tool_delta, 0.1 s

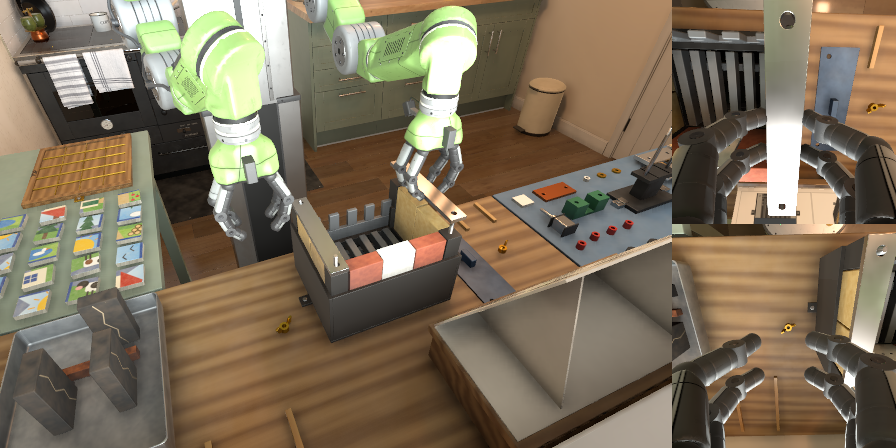R -133 394 483, 1 100 -1, 92 0 38, 38, tips 18 -27 146, 18 27 146, -18 27 146, -18 -27 147. L 162 416 609, 0 100 0, 92 0 39, 26, tips 18 21 146, 18 -21 146, -18 -21 146, -18 21 146. Base. Camera 631, -1 64 77, 100 1 0

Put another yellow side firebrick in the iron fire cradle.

R500494500501501500501t500501500i500500500m500500500r500501500 L500500499500500500485t500484494i502524490m502525489r502475489 B500500500
